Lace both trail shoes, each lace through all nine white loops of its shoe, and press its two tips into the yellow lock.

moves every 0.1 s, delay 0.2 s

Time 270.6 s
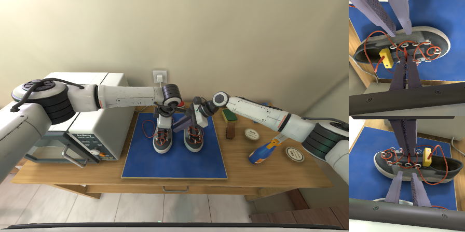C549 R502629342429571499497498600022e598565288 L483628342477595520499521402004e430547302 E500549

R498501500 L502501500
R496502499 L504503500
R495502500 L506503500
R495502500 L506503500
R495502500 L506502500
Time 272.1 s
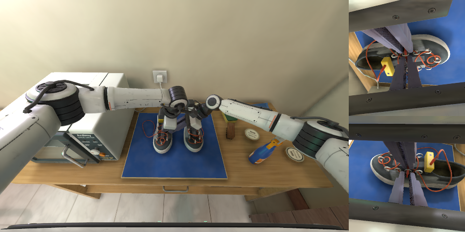C549 R495632342429571499497498600013e593567289 L488630342477595520499521402004e435548302 E500549

hold
hold
hold
hold
hold
hold
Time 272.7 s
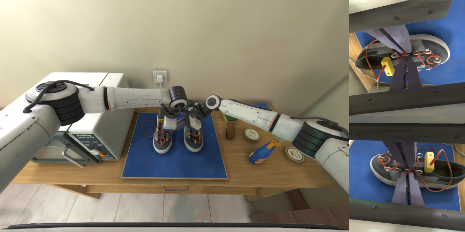C549 R495632342429571499497498600004e593567289 L488629342477595520499521402004e435548302 E500549

hold
L500501500500501500510
L500501500500501500506
hold
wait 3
L500496500
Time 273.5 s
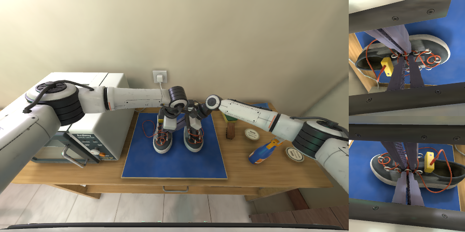C549 R495632342429571499497498600004e593567289 L488630342477595521498521402010e435548302 E500549

L501488499
R503500500500500498500 L501483498500500499507
R509501500500500494500 L500483499
R514501501500500492500e504485505 L501487500500500497500
R516501501500500491500 L504493501500500492500
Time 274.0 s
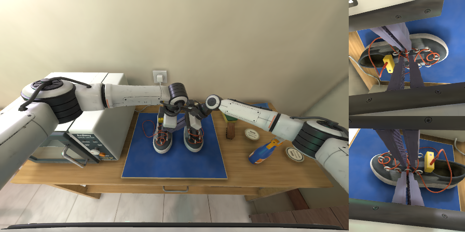C549 R496632342431573499497498600004e593566290 L488624341478595521498521402010e433545303 E500549

R515500501500500493500 L505498501500499488500
R512499500 L505501501500500487500
R507495500500499495500 L505501501500500486500
R502488501500500488500 L505500501500500486500
R499483502500500482500 L505500501500500486500
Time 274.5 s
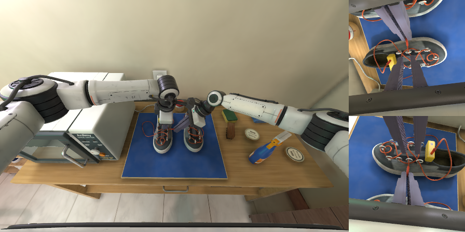C549 R503632343440580500497498600004e595561291 L490622342493598521502521402017e425546301 E500549

R497481502501500480500 L505501501500500486500
R498485502501500485500 L506503502500500489495
R499493501500500493500 L508506502
L508507502500500499500
L505505501
